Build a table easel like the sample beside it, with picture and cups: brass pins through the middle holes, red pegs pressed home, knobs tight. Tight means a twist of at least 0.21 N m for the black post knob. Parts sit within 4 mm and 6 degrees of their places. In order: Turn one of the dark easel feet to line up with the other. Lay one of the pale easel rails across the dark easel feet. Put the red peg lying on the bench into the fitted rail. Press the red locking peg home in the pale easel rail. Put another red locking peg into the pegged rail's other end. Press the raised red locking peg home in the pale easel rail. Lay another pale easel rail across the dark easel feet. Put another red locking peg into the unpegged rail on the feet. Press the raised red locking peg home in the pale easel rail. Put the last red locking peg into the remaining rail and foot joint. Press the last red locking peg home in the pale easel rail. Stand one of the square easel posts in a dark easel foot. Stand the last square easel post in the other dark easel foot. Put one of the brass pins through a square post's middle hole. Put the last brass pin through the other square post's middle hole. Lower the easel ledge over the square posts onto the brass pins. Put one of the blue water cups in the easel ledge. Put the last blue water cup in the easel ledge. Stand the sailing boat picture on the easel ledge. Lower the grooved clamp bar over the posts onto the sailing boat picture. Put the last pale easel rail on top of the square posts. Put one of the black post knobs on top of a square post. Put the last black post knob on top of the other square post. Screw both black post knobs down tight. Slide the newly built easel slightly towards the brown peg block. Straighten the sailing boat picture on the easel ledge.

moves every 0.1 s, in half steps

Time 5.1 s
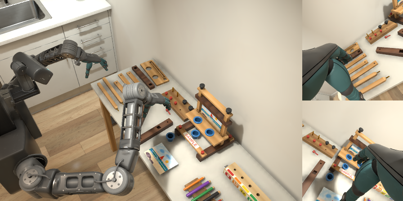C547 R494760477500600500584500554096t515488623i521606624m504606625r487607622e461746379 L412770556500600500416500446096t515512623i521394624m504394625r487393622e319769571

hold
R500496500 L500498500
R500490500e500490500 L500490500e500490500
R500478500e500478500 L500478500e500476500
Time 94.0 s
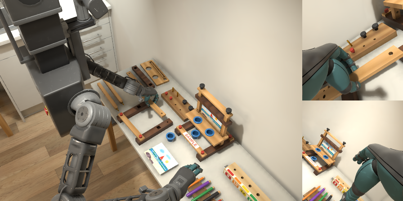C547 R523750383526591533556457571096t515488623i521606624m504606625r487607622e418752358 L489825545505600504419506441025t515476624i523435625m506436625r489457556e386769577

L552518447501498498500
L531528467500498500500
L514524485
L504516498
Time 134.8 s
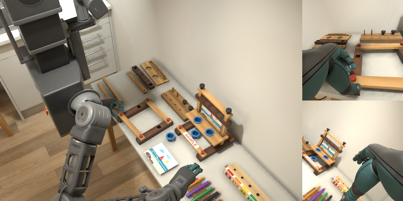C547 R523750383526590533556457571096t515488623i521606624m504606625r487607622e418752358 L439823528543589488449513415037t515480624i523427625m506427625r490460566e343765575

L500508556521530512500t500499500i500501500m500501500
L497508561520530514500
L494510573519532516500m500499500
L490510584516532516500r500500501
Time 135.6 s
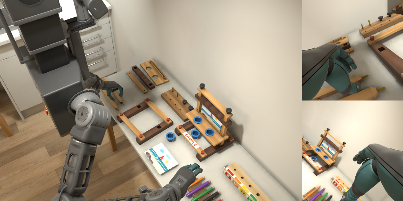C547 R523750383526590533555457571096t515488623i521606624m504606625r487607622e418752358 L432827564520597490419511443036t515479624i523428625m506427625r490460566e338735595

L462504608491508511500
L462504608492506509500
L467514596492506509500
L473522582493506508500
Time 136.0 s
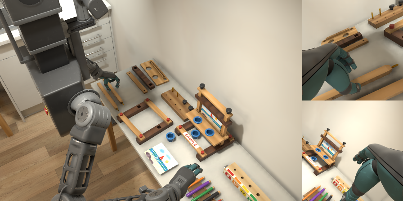C547 R523750383526590533556457571096t515488623i521606624m504606625r487607622e418752358 L424829586512598483416502446036t515479624i523428625m506427625r490460566e335720598

L483526548495504504500
L493524517
L498516499
hold
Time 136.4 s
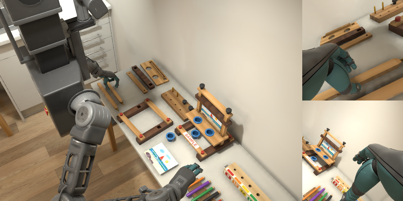C547 R523750383526590533556457571096t515488623i521606624m504606625r487607622e418752358 L422833590511598482415500447036t515479624i523428625m506427625r490460566e335721598

hold
L500500500
hold
L499506502
L497510501501498503500
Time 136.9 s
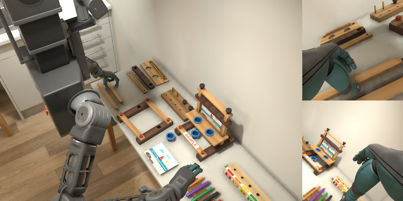C547 R523750383526590533556457571096t515488623i521606624m504606625r487607622e418752358 L422834590511598482415500447036t515479624i523428625m506427625r490460566e335721598

L497520501
L497528501
L497526501
L499518502
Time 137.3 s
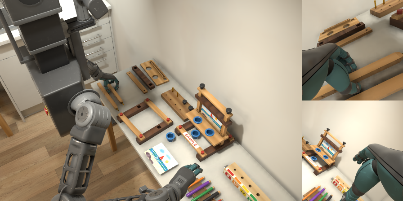C547 R523750383526590533556457571096t515488623i521606624m504606625r487607622e418752358 L421839590510598482415499447036t515479624i523428625m506427625r490460566e336725597

hold
hold
L498500499
hold
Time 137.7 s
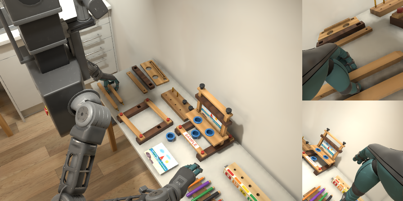C547 R523750383526590533556457571096t515488623i521606624m504606625r487607622e418752358 L421839590510598482416499447036t515479624i523428625m506427625r490460566e336726597

L500500500t500496500i500504500m500503500
Lt500495500i500505500m500505500
Lt500495500i500505500
Lt500496500i500505500m500505500
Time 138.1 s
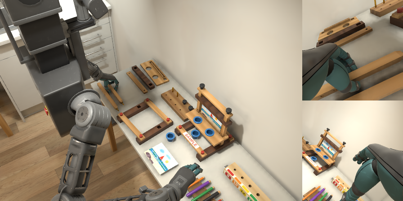C547 R523750383526590533556457571096t515488623i521606624m504606625r487607622e418752358 L421839590510598482415499447026t515474624i523433625m506432625r490460566e336726597

Lt500496500i500505500m500505500
Lt500496500i500505500m500505500
Lt500496500i500505500m500505500
Lt500496500i500506500m500505500
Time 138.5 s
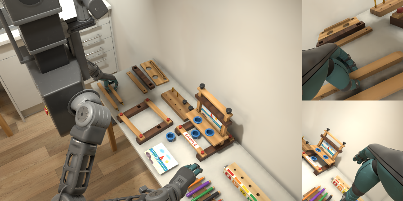C547 R523750383526590533556457571096t515488623i521606624m504606625r487607622e418752358 L421839590510598482416499447018t515471625i524438626m506438626r490460566e336726597

Lt500498500i500501500m500501500
Lt500493498i499502499m500501499r500500499
Lt501488496i499504498m500503498r500500497
Lt501487496i499506498m500505498
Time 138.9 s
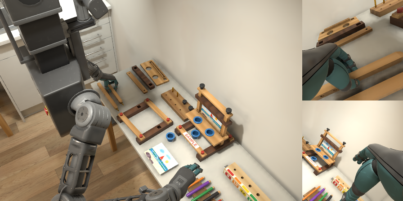C547 R523750383526590533556457571096t515488623i521606624m504606625r487607622e418752358 L421839590510598482416499447016t515469624i523438626m506438625r490460564e336726597

Li499507498m500506498r500500497
L500488500t501488497i499508498r500500497
L501474498498500499500r500500497
L510450494491500495500r500500497
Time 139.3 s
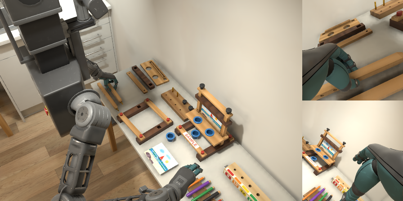C547 R523750383526590533556457571096t515488623i521606624m504606625r487607622e418752358 L421836590511598481416499446015t515469624i524439626m506438625r490460561e335724597

L520434486484500488500
L528436479478498482500r500499497
L531454474473498479500
L531468474472498481500
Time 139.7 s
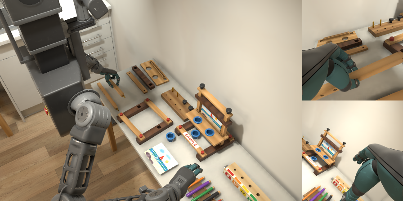C547 R523750383526590533556457571096t515488623i521606624m504606625r487607622e418752358 L428824585523591465416500446015t515469624i524439626m506438625r490459558e334717598

L527476478475498483500r500499498
L524480479477500484500
L522484478482502487500
L520488482486500492500
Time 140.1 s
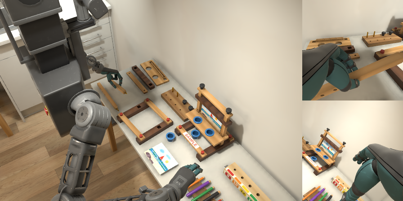C547 R523750383526590533556457571096t515488623i521606624m504606625r487607622e418752358 L433820580531582453416501446015t515469624i524439626m506438625r490458556e333719597

L512490491490498494500e482524487
L505494499491498495500e472530477
L505494496491498495500
L509492493492498493500
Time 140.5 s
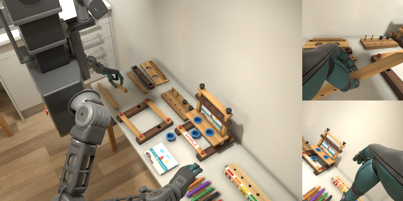C547 R523750383526590533556457571096t515488623i521606624m504606625r487607622e418752358 L435818578535578447416500445015t515469624i524439626m506438625r490458556e329724593

L510490494492498493500
L509490493489498491500e464556451
L520480486480498486500
L529476475472498481500t503487496r500499500e471586430
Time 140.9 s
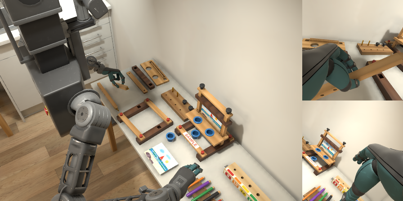C547 R523750383526590533556457571096t515488623i521606624m504606625r487607622e418752358 L439815575541568440417500444015t515469624i524439626m506438625r490458556e322735584

L533472471469498477500e489574443
L536472470469498477500e502560457
L536472470469500477500e510552467
L537474468469500477500e513556461
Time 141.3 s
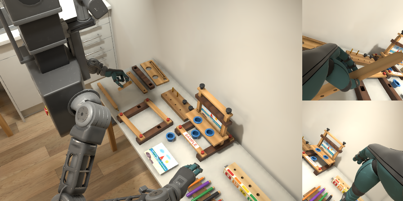C547 R523750383526590533556457571096t515488623i521606624m504606625r487607622e418752358 L446808568551545427418501443015t516469624i524439626m506438625r490457556e322749574

L535472467468498479500e515558455
L535474467468498479500
L535474467468498479500
L535474467468498479500
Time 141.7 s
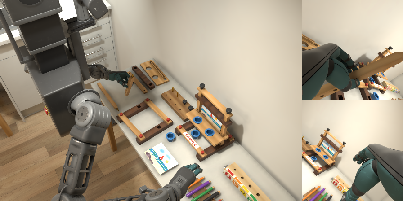C547 R523750383526590533556457571096t515488623i521606624m504606625r487607622e418752358 L454801561557519420419500442015t516469624i524439626m506438625r490457556e326761564

L535474467471498478500
L535474467471498478500
L538474467468498479500
L534486469470500480500
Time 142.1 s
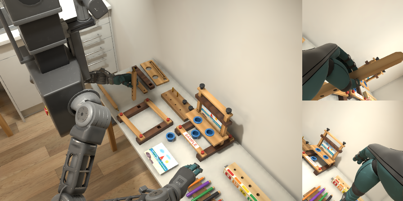C547 R523750383526590533556457571096t515488623i521606624m504606625r487607622e418752358 L462795554559492420419500441015t516469624i524439626m506438625r490457556e332771555

L530510473475500483500
L520524482484498488500e538534455
L511524490e524520470
L502518497498500499500
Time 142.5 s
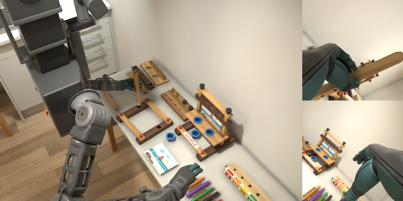C547 R523750383527590533556457571096t515488623i521606624m504606625r487607622e418752358 L466798551558479421420500440015t516469624i524439626m506438625r490457556e340778546

L499510502
hold
hold
hold
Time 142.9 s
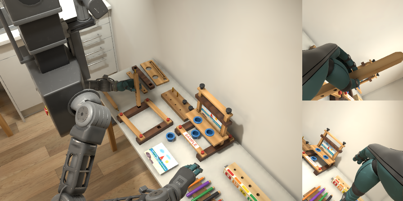C547 R523750383526590533556457571096t515488623i521606624m504606625r487607622e418752358 L466799551558479421420500441015t516469624i524439626m506438625r490457556e340778546

L500504500t501488497m499506497
L501508498499498502500
L501512498497498501500
L499512497497498501500
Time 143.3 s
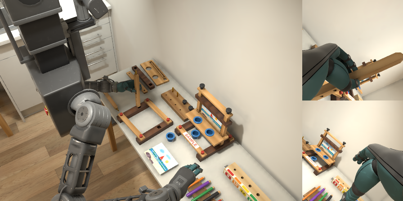C547 R523750383526590533556457571096t515488623i521606624m504606625r487607622e418752358 L466801551559479422420498440015t515470624i524439626m506439625r490457556e341779545

L500512500
L500512500
L500512500
L500500500500500500500
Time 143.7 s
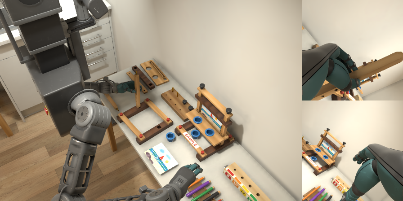C547 R523750383526590533555457571096t515488623i521606624m504606625r487607622e418752358 L466803551559478422420499440015t517470625i524439626m506439625r490457556e342779544

hold
hold
hold
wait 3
L500498500t499487496m500505498
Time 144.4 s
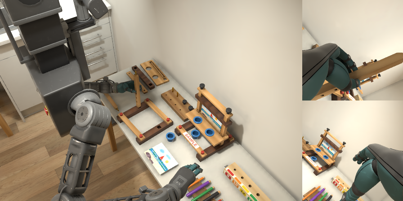C547 R523750383526590533556457571096t515488623i521606624m504606625r487607622e418752358 L466802551559478423420498439015t516470625i524439626m505439625r490457556e341779545

L500496500
L500492500
L500492500
L500496500498502499500
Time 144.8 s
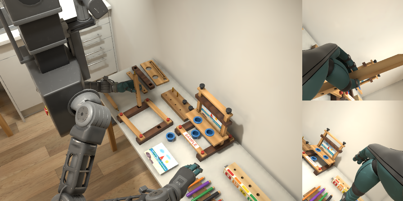C547 R523750383526590533556457571096t515488623i521606624m504606625r487607622e418752358 L466801551559478423420498439015t515469624i524440626m506438625r490457556e341779545

L502500501497502498500
hold
hold
hold
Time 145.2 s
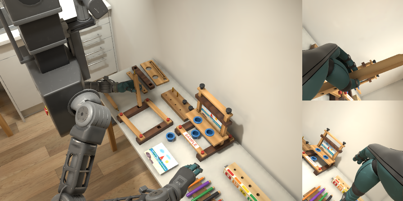C547 R523750383526590533556457571096t515488623i521606624m504606625r487607622e418752358 L466801551558477422420498440015t515469624i524440626m506438625r490457556e342779545

L500500500496502502500
L501500498494502506500
L500498500494502506500
hold
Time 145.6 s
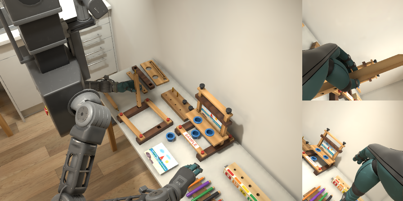C547 R523750383526590533556457571096t515488623i521606624m504606625r487607622e418752358 L466801551558476422419494441015t515469624i524440626m506438625r490457556e341778547

L500500500
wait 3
L500502500502500501500
L500504500
L500508500501500503500
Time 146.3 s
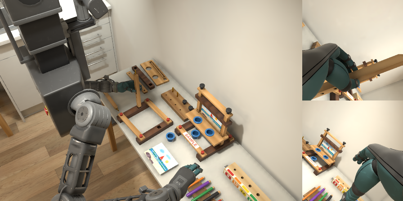C547 R523750383526590533556457571096t515488623i521606624m504606625r487607622e418752358 L466801551558477422419494441015t515469624i524440626m506438625r490457556e341778547

L500510500
L500510500
L500510500
L500510500
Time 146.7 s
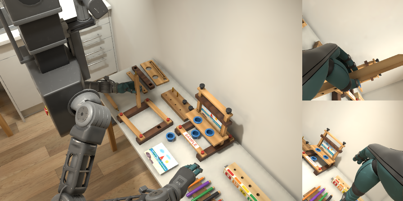C547 R523750383526590533556457571096t515488623i521606624m504606625r487607622e418752358 L466803551559477422419493441015t515469624i524440626m506438625r490457556e341779547

L498512499
L498512499
L501510498
L502510501
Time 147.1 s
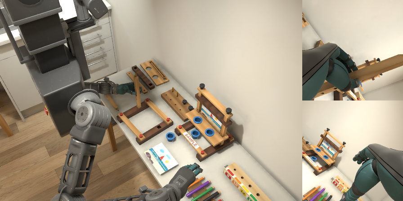C547 R523750383526590533556457571096t515488623i521606624m504606625r487607622e418752358 L466806551558477422419493441015t515469624i524440626m506438625r490457556e342779546

L500510500
L500510500
L500510500
L500508500
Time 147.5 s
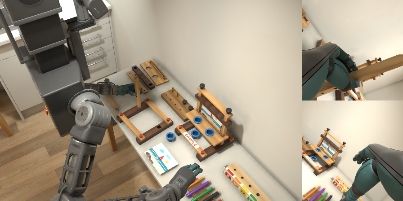C547 R523750383526590533556457571096t515488623i521606624m504606625r487607622e418752358 L466808551559477422419493441015t515469624i524440626m506438625r490457556e343780546

L500504500
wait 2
Lt500494499i500504499m500503500
Lt499500500i500501500m500501500
Lt500502500i500498500m500498500
